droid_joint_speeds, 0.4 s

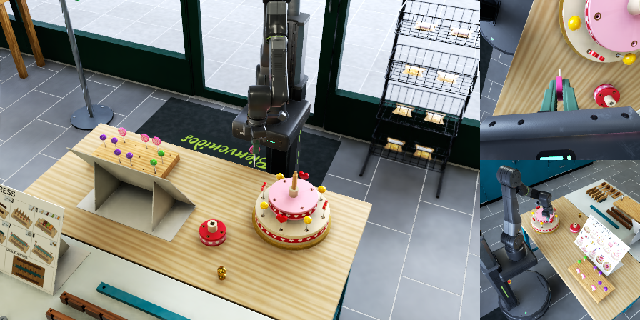R joints -26 22 110 -3 48 82, 408 90 231, 2 -3 -100, 81 58 0, 8. Torso joints 531. Base. Camera 1646 633 1346, -68 -33 -65, -43 90 -1

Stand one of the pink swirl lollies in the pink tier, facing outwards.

[-0.49, 0.10, -0.34, 0.00, 0.25, 0.17, 1.00, 0.000, 0.000, 0.000, 0.000]
